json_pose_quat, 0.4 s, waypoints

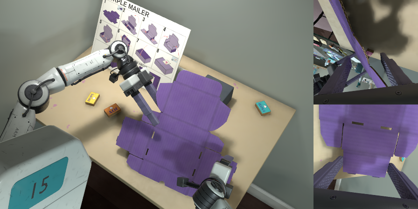R 516 -227 84, 66 6 -74, 74 7 67, 110. L 572 41 143, -20 -77 -61, 91 9 -41, 72. Base. Camera -15 -336 1087, 52 34 -78, 54 -84 -1
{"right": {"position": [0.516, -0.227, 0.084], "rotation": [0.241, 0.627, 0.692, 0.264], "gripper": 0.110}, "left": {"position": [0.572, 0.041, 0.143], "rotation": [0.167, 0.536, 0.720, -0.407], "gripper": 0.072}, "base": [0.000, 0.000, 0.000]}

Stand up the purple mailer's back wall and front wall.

{"right": {"position": [0.515, -0.226, 0.084], "rotation": [0.240, 0.630, 0.692, 0.259], "gripper": 0.104}, "left": {"position": [0.573, 0.034, 0.143], "rotation": [0.169, 0.536, 0.720, -0.407]}}
